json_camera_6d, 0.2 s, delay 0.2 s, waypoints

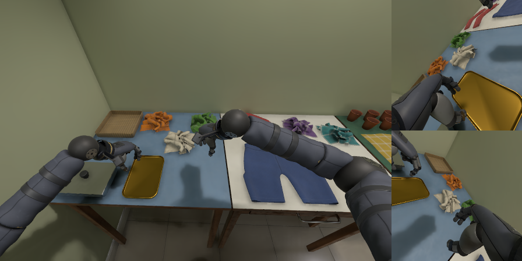R 41 65 608, 0 73 68, -46 -61 65, 44, tips 15 17 125, 24 76 125, 6 77 126, -10 40 66, -22 39 60. L -262 133 653, 0 73 68, -42 62 -67, 45, tips 15 -17 124, 24 -76 125, 6 -77 125, -10 -41 66, -21 -39 59. Base. Head 0 43. Camera 634, 0 -73 -68
{"right": {"position": [0.041, 0.065, 0.608], "rotation": [-0.889, 0.315, -0.332, -0.457, -0.606, 0.651], "gripper": 0.044, "thumb": [0.015, 0.017, 0.125], "index": [0.024, 0.076, 0.125], "middle": [0.006, 0.077, 0.126], "ring": [-0.010, 0.040, 0.066], "little": [-0.022, 0.039, 0.060]}, "left": {"position": [-0.262, 0.133, 0.653], "rotation": [0.907, 0.288, -0.306, -0.420, 0.617, -0.665], "gripper": 0.045, "thumb": [0.015, -0.017, 0.124], "index": [0.024, -0.076, 0.125], "middle": [0.006, -0.077, 0.125], "ring": [-0.010, -0.041, 0.066], "little": [-0.021, -0.039, 0.059]}, "base": [0.000, 0.000, 0.000], "head": [0.009, 0.754]}

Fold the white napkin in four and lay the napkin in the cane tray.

{"right": {"position": [0.029, 0.118, 0.625], "rotation": [-0.847, 0.362, -0.390, -0.532, -0.578, 0.618], "gripper": 0.045, "thumb": [0.015, 0.017, 0.125], "index": [0.024, 0.077, 0.125], "middle": [0.006, 0.076, 0.125], "ring": [-0.010, 0.040, 0.066], "little": [-0.021, 0.039, 0.060]}, "left": {"position": [-0.190, 0.122, 0.661], "rotation": [0.802, 0.410, -0.434, -0.597, 0.552, -0.583], "gripper": 0.045, "thumb": [0.015, -0.017, 0.124], "index": [0.024, -0.076, 0.125], "middle": [0.006, -0.077, 0.126], "ring": [-0.010, -0.041, 0.065], "little": [-0.022, -0.039, 0.060]}, "base": [0.000, 0.000, 0.000], "head": [0.009, 0.754]}
